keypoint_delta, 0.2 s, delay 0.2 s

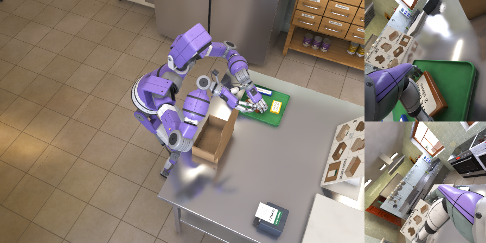R 275 1272 1009, 96 16 24, 22 14 -96, 96, tips 15 -12 123, 21 106 124, 4 106 125, -13 107 122. L 398 1736 1315, 26 95 17, -54 0 84, 96, tips 15 25 115, 21 -119 116, 4 -120 117, -13 -120 114. Base. Camera 1753, -2 82 57, 100 3 0

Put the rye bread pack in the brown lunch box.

R500500500 L500512500499501499499501499t500500500i500500500m500500500r500500500 B500500500
